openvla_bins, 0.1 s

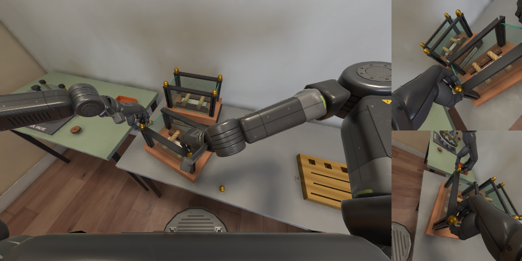R -15 83 496, 0 62 78, -67 -58 46, 20, tips 15 27 124, 21 67 125, 4 58 126, -13 58 121, -28 60 109. L -230 -21 576, 0 63 78, -58 63 -51, 18, tips 16 -33 124, 21 -66 125, 4 -65 125, -12 -60 122, -28 -62 109. Base. Head 0 51. Camera 655, 0 -62 -78

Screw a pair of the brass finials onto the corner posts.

128 127 128 128 139 142 7 128 134 126 128 125 127 128 127 127 128 128 128 128 128 128 128 127 128 129 140 143 6 127 133 130 129 126 129 128 127 128 128 128 128 128 128 128 128 128 128 128 128
